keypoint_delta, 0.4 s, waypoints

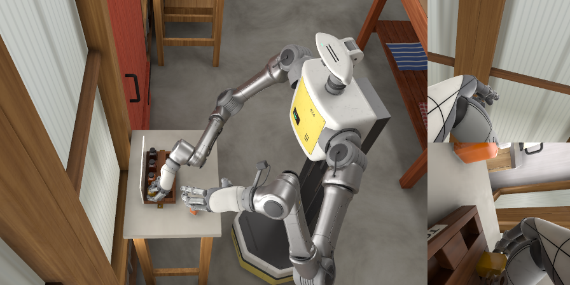R -183 1585 821, -72 69 -5, 6 0 -100, 27, tips 15 29 134, 26 72 135, 7 72 135, -11 47 60. L 30 1030 559, -38 66 66, 90 9 42, 104, tips 9 10 133, 25 -112 135, 7 -113 135, -11 -113 131. Camera 1640, 4 82 56, 100 -5 0

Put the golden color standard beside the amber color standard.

R500500501500500504500500495t500498500i500503500m500503500r500500500 L500500500499500500499500500
